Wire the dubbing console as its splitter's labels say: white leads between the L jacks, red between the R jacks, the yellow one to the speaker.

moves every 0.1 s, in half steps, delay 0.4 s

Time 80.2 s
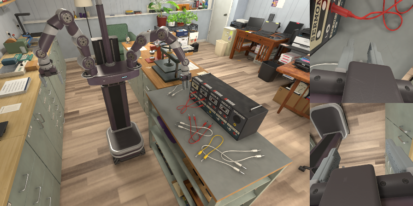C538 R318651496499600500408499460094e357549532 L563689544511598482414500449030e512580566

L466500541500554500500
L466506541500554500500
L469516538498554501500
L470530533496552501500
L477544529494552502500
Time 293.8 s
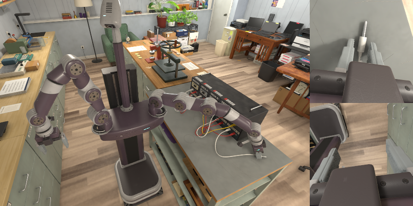C538 R368680379499600500408499461094e407578416 L660722398541591490478500402030e577648430

hold
hold
hold
L498484501
L498458501
L496424499500498500500
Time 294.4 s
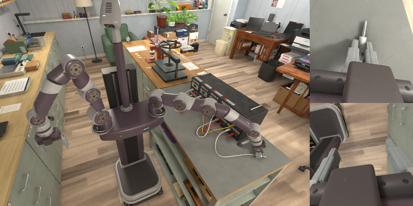C538 R368680379499600500408499461094e407578416 L660722398541591491478500402012e577648430

L488394501500496500500
L482378503500492500500
L478372502500492500500
L465378499501490502500
L442388500501488502500
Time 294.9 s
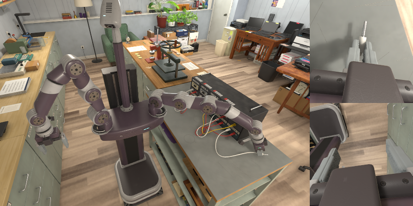C538 R368680379499600500408499461094e407578416 L660711397541591491479500402012e575637430

L416410498501486502500
L391440497502486501500
L379470496502486501500
L373488498501486502500
L375496512501486502500
